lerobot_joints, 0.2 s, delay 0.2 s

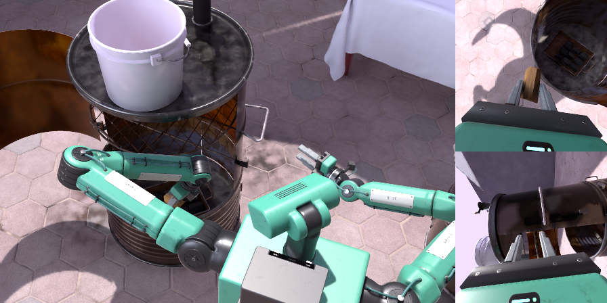R joints 93 28 -111 110 -57 -27 -128, 584 109 718, 41 91 4, 5 2 -100, 36. L joints -21 105 4 139 72 -89 127, 345 464 583, -3 41 -91, 95 -28 -16, 35. Torso joints 268. Camera -634 -56 2065, 63 22 -75, 35 -94 2
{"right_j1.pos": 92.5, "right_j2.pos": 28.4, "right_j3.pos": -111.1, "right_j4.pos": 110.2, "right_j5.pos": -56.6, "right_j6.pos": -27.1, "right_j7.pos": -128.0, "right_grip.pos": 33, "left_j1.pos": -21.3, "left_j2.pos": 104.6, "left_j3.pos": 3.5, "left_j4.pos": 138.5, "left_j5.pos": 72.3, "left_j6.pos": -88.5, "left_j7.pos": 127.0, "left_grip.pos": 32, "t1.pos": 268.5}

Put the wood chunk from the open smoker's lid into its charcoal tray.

{"right_j1.pos": 92.9, "right_j2.pos": 28.3, "right_j3.pos": -111.5, "right_j4.pos": 110.2, "right_j5.pos": -56.9, "right_j6.pos": -27.3, "right_j7.pos": -127.4, "right_grip.pos": 33, "left_j1.pos": -21.4, "left_j2.pos": 104.5, "left_j3.pos": 3.6, "left_j4.pos": 138.5, "left_j5.pos": 72.2, "left_j6.pos": -88.6, "left_j7.pos": 127.0, "left_grip.pos": 20, "t1.pos": 238.6}
